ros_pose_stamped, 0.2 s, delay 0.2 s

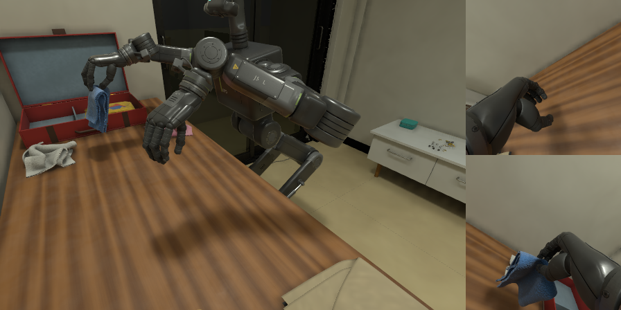R 587 -76 242, 52 0 -85, 85 -1 52, 6, tips 14 34 124, 21 55 126, 3 56 126, -13 49 122, -27 50 110. L 511 375 192, 10 2 -100, -98 -19 -10, 36, tips 15 -21 124, 21 -72 125, 4 -72 125, -12 -73 122, -27 -75 109. Base. Camera 655 866 471, -47 -72 -51, -84 54 0
right_pose: {position: {x: 0.5873, y: -0.0758, z: 0.2419}, orientation: {x: 0.683, y: 0.679, z: 0.191, w: 0.192}}
right_gripper: {position: 0.0061}
right_thumb: {thumb_x: 0.0142, thumb_y: 0.0345, thumb_z: 0.1243}
right_index: {index_x: 0.0215, index_y: 0.0555, index_z: 0.1262}
right_middle: {middle_x: 0.0032, middle_y: 0.0557, middle_z: 0.1256}
right_ring: {ring_x: -0.0127, ring_y: 0.0491, ring_z: 0.1219}
right_little: {little_x: -0.0271, little_y: 0.0499, little_z: 0.1096}
left_pose: {position: {x: 0.5111, y: 0.3748, z: 0.1921}, orientation: {x: -0.771, y: 0.635, z: -0.032, w: 0.038}}
left_gripper: {position: 0.0363}
left_thumb: {thumb_x: 0.0153, thumb_y: -0.0210, thumb_z: 0.1245}
left_index: {index_x: 0.0211, index_y: -0.0721, index_z: 0.1248}
left_middle: {middle_x: 0.0037, middle_y: -0.0724, middle_z: 0.1250}
left_ring: {ring_x: -0.0123, ring_y: -0.0730, ring_z: 0.1216}
left_little: {little_x: -0.0274, little_y: -0.0747, little_z: 0.1090}
base: {forward: 0.0000, left: 0.0000, turn_left: 0.000}

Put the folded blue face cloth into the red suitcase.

right_pose: {position: {x: 0.6033, y: -0.1008, z: 0.2434}, orientation: {x: 0.683, y: 0.679, z: 0.191, w: 0.192}}
right_gripper: {position: 0.0000}
right_thumb: {thumb_x: 0.0166, thumb_y: 0.0534, thumb_z: 0.1178}
right_index: {index_x: 0.0203, index_y: 0.0435, index_z: 0.1216}
right_middle: {middle_x: 0.0039, middle_y: 0.0494, middle_z: 0.1226}
right_ring: {ring_x: -0.0129, ring_y: 0.0480, ring_z: 0.1216}
right_little: {little_x: -0.0270, little_y: 0.0496, little_z: 0.1096}
left_pose: {position: {x: 0.5112, y: 0.3748, z: 0.1921}, orientation: {x: -0.771, y: 0.635, z: -0.032, w: 0.038}}
left_gripper: {position: 0.0361}
left_thumb: {thumb_x: 0.0152, thumb_y: -0.0211, thumb_z: 0.1245}
left_index: {index_x: 0.0211, index_y: -0.0725, index_z: 0.1248}
left_middle: {middle_x: 0.0036, middle_y: -0.0725, middle_z: 0.1250}
left_ring: {ring_x: -0.0123, ring_y: -0.0731, ring_z: 0.1216}
left_little: {little_x: -0.0273, little_y: -0.0747, little_z: 0.1093}
base: {forward: -0.0002, left: 0.0001, turn_left: 0.000}
